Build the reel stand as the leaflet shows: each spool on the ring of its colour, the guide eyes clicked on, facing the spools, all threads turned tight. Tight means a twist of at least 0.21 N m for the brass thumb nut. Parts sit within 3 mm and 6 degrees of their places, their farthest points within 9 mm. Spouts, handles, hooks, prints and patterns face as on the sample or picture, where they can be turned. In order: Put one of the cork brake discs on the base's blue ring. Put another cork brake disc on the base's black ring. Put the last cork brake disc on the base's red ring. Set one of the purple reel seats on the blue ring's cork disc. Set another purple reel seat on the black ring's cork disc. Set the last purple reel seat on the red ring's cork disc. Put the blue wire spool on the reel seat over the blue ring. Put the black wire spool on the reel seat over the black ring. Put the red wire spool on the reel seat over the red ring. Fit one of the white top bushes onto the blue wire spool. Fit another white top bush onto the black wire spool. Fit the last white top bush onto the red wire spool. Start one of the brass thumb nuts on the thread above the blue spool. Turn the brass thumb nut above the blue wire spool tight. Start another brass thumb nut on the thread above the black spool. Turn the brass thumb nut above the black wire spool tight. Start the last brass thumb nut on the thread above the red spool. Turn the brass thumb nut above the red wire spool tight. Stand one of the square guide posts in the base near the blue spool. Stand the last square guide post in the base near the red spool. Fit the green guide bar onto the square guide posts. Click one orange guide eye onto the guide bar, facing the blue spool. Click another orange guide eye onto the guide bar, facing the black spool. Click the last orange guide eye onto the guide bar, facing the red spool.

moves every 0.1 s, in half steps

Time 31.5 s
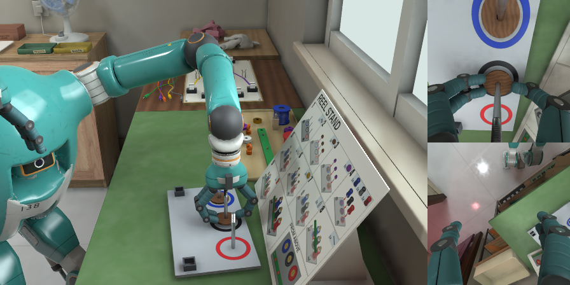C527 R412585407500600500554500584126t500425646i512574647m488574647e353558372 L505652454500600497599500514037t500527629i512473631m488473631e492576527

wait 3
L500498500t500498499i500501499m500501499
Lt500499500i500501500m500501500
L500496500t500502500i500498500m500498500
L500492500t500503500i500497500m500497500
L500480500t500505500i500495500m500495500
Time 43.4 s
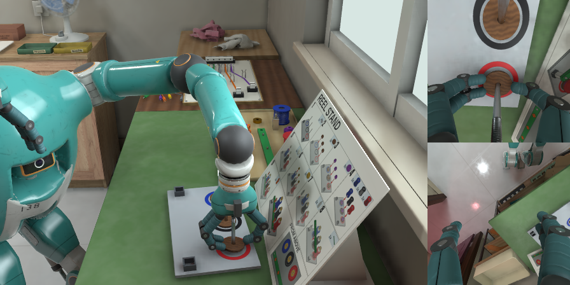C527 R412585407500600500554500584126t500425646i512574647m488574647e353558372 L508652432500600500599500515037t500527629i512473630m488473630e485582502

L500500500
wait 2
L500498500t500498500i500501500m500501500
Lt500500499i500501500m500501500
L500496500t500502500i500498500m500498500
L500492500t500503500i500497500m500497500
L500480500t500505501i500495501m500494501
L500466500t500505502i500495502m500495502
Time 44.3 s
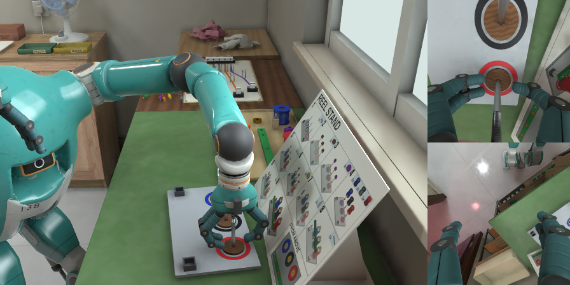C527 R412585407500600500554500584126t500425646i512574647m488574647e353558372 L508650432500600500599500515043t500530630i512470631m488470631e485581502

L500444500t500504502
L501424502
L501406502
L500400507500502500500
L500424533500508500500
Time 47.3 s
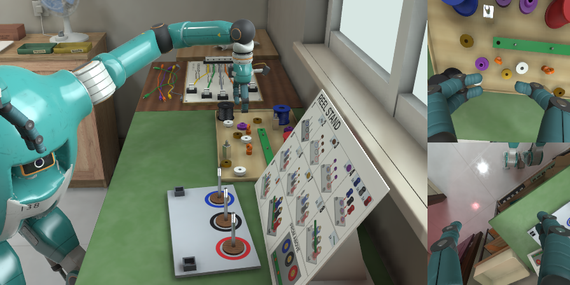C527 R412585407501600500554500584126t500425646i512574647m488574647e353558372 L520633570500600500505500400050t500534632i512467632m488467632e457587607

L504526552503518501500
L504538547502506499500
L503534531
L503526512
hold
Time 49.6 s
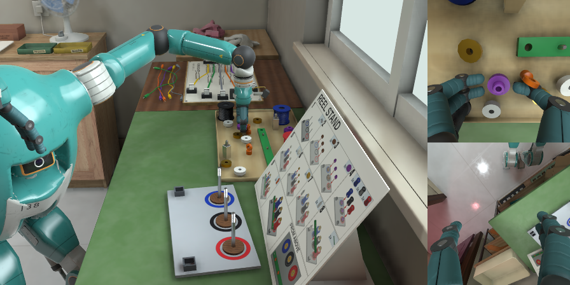C527 R412585407500600500554500584126t500425646i512574647m488574647e352558372 L521654580500600501497501400043t500530630i512470631m488470631e453589610

Lt500492500i500508500m500508500
L500502500t500498499i500502499m500502499
Lt500499500i500503500m500503500
Lt500499500i500505500m500505500
Li500505500m500505500
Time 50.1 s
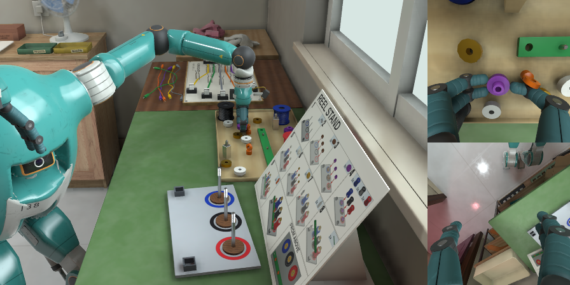C527 R412585407500600500554500584126t500425646i512574647m488574647e352558372 L521655580500600501497501400031t500525630i512477631m488477631e453589610

Lt500496500i500505500m500505500
Lt500500499i500500499m500501499
Lt500498498i500501499m500502498
Lt500496498i500502499m500503498
Lt500496498
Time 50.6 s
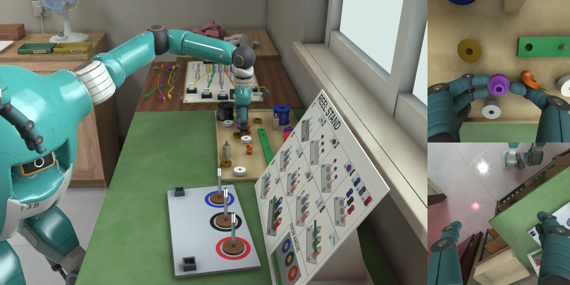C527 R412585407500600500554500584126t500425646i512574647m488574647e352558372 L521655580500600501497501400029t500524629i512479630m488478630e453589610

L500498500t500495499i500503499m500504499
L500488500i500503499m500505499
L500472500
L498452501i500504499
L499432498
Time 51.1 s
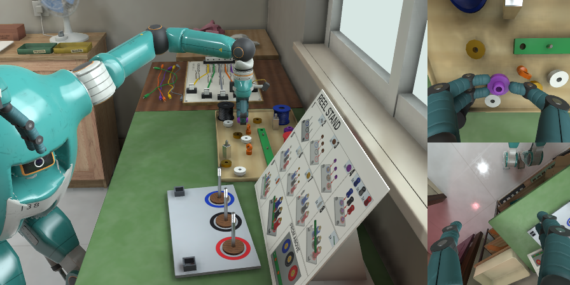C527 R412585407500600500554500584126t500425646i512574647m488574647e353558372 L521647580500600500497500400028t500524629i512479630m488479631e453589610

L498418489e507500496
L496412474500498500500e515496490
L491428452500484500500e520492487
L486454429501468502500e527490483
L484472411501454502500
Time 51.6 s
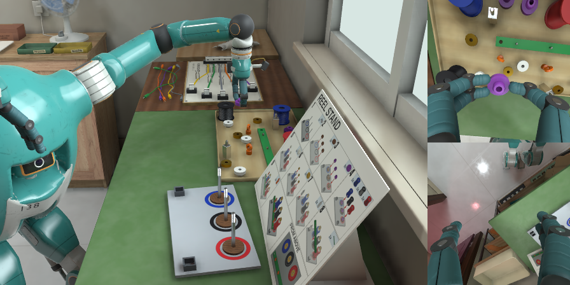C527 R412585407500600500554500584126t500425646i512574647m488574647e353558372 L519628567500600501514501401028t500524630i512480630m488479631e457587607

L481484403498444501500
L479492400498442501500
L481496399500446500500
L481498399500448500500
L481498399498450501500
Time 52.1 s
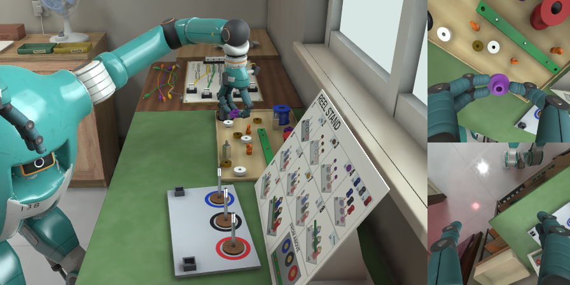C527 R412585407500600500554500584126t500425646i512574647m488574647e353558372 L513626540500600501560501420028t500524630i512480630m488479631e467581598

L480496397498450501500
L480496397498450501500
L481496399498450501500
L482496400500450500500e540474432
L481496399500448500500e537470427
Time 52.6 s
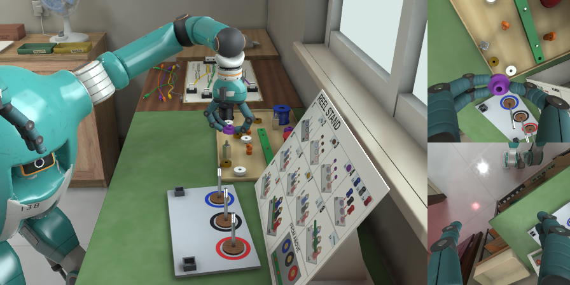C527 R412585407500600500554500584126t500425646i512574647m488574647e353558372 L508626512500600501590501456028t500524630i512480630m488479631e479575582

L480494397500448500500e533472422
L480496397498450501500e531478419
L483496402497448499500e524478418
L482498412499446498500
L485502424500446500500
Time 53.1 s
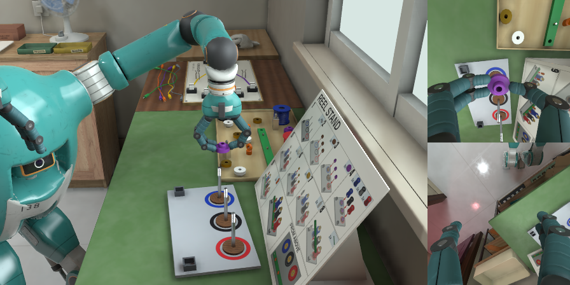C527 R412585407500600500554500584126t500425646i512574647m488574647e353558372 L503625485500600501600500504028t500524630i512480630m488479631e487568559

L488510436498466501500
L489520450
L495520473500498500500
L499516491
hold
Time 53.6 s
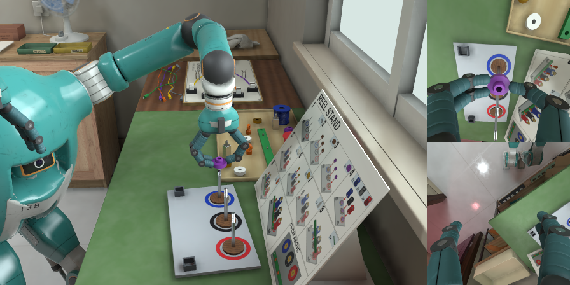C527 R412585407500600500554500584126t500425646i512574647m488574647e353558372 L501629476500600501599500515028t500524630i512480630m488479631e489568549

hold
L501500502
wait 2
L500506500499500498500
L499512498498500497500
L500514500
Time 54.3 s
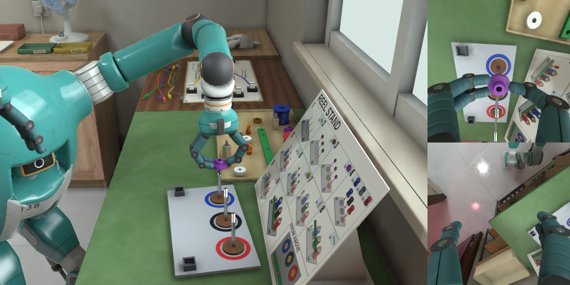C527 R412585407500600500554500584126t500425646i512574647m488574647e353558372 L501630476501600500599499515028t500524630i512480630m488479631e489569550

L500512500
hold
hold
L500500500
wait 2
L500512500
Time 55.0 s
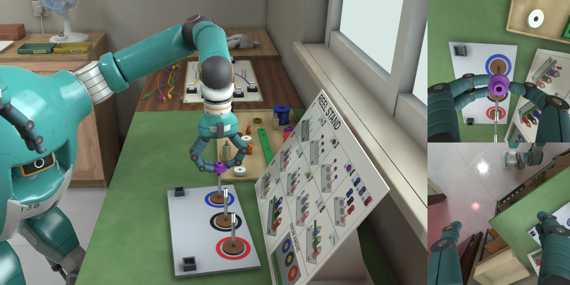C527 R412585407500600500554500584126t500425646i512574647m488574647e353558372 L501632476501600500599499515028t500524630i512480630m488479631e489570550

L500526500
L500544500
L500560500e506512494
L500564500e506514491
L500558500
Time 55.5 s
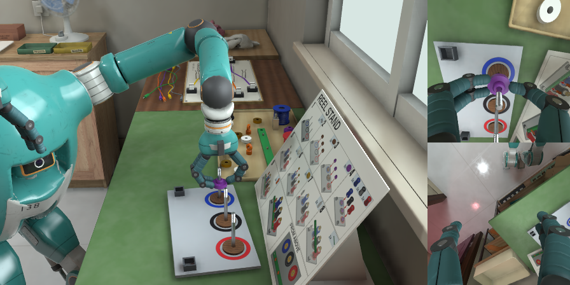C527 R412585407500600500554500584126t500425646i512574647m488574647e353558372 L501645476501600500599499515028t500524630i512480630m488479631e491573549

L500546500500500500500
L500528500
L500512500
L500504500
hold
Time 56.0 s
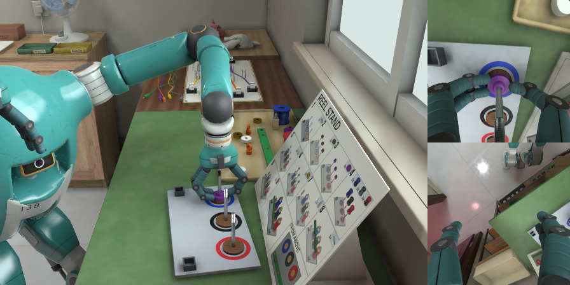C527 R412585407500600500554500584126t500425646i512574647m488574647e353558372 L501652476501600500599499515028t500524630i512480630m488479631e492576548

hold
hold
L500498500t500498499i500501500m500503499
Lt500500499i500501500m500501500
L500496500t500502500i500498500m500498500
L500492500t500503500i500497500m500497500
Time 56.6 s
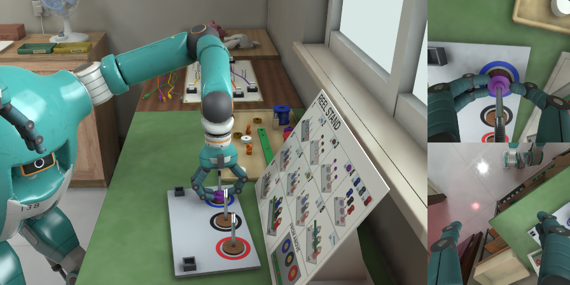C527 R412585407500600500554500584126t500425646i512574647m488574647e353558372 L501651476501600500599499515029t500525629i512479631m488479631e492576548

L500482500t500504500i500495500m500495500
L500468500t500506500i500493500m500493500
L500448500t500504500i500494500
L500430500t500502500
L500414500
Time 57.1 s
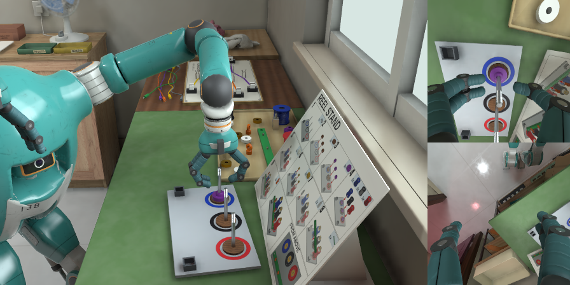C527 R412585407500600500554500584126t500425646i512574647m488574647e353558372 L501640476501600500599499515043t500531629i512472631m488471631e491572549

L502408503m500500499
L515422524502506499500e486474516
L532446546502512499500e486484535
L546474565502520496500
L553496576504528495500
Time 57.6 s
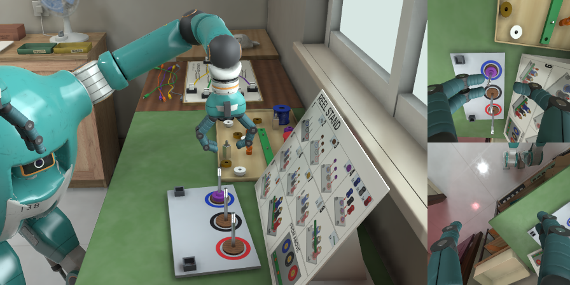C527 R412585407500600500554500584126t500425646i512574647m488574647e353558372 L508622485503600501600497506043t500531629i512471631m488471630e487568557

L555510583504532495500
L558512584504530495500
L558512584504528495500
L558512584504528495500
L556514585504530495500e482512547
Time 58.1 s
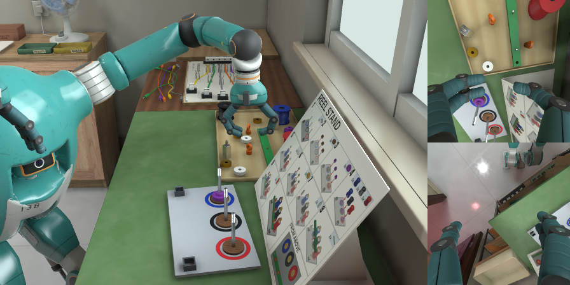C527 R412585407501600500554500584126t500425646i512574647m488574647e353558372 L523625508507600503597494478043t500531629i512471631m488471630e484574572

L558514584504530495500
L558512584501528494500
L558512584503528493500
L558512584504530495500
L558512584504530495500
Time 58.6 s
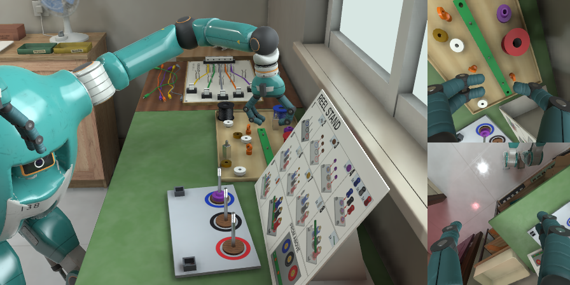C527 R412585407500600500554500584126t500425646i512574647m488574647e353558372 L539629532512599502587491452043t500531629i512471631m488471630e480578583

L556512585503528493500
L554512582504528495500
L546512568504532495500
L538512556503532493500
L534516550502520496500
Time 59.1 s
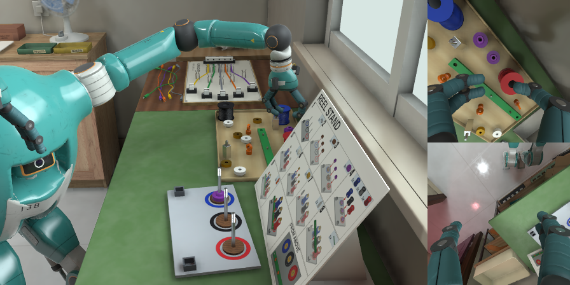C527 R412585407500600500554500584126t500425646i512574647m488574647e353558372 L553632552516599501570489429043t500531629i512471631m488471630e478580587

L530522543
L521524525502500499500
L509520511
L502510503
hold
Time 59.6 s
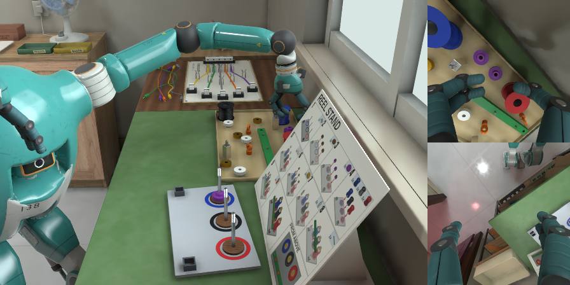C527 R412585407500600500554500584126t500425646i512574647m488574647e353558372 L557637558517599501568489427043t500531629i512471631m488471630e478581586

hold
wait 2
L500516500
L498532501
L498544501e500500500
L499550498499500506500
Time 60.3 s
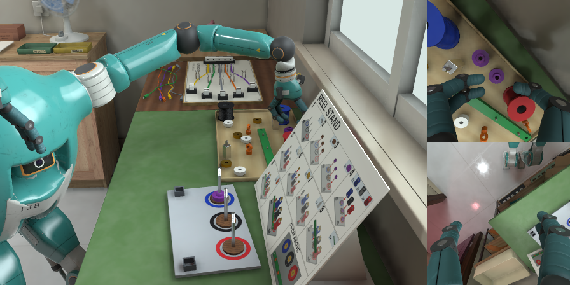C527 R412585407500600500554500584126t500425646i512574647m488574647e353558372 L557643559517599502568490427043t500531629i512471631m488471630e478582586

L501548497499500513500
L500546500499500517500
L502536499499500513500
L500526500500500507500
L500514500
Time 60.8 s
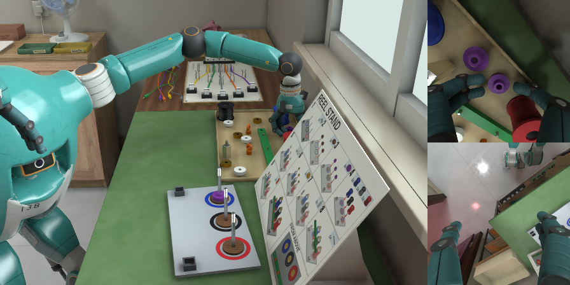C527 R412585407500600500554500584126t500425646i512574647m488574647e353558372 L557654558506600501569496427043t500531629i512471631m488471630e483584581

hold
hold
hold
Lt500491500i500509500m500508500
L500502500t500498500i500501500m500501500
Lt500496499i500502499m500502499
